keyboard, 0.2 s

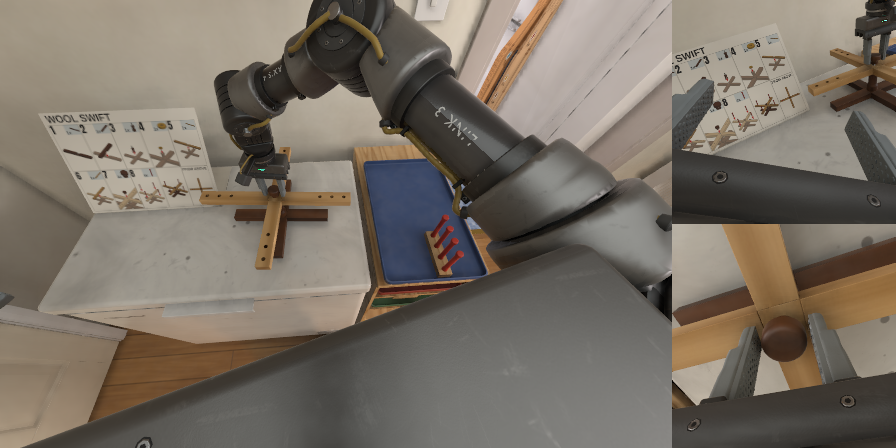R -176 503 439, 0 100 1, -100 0 8, 41. L -570 341 117, 35 8 93, 84 41 -35, 110. Base. Head -19 57. Camera 1485, 0 84 55, 100 0 0

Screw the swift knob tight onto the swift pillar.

R> e23 x11
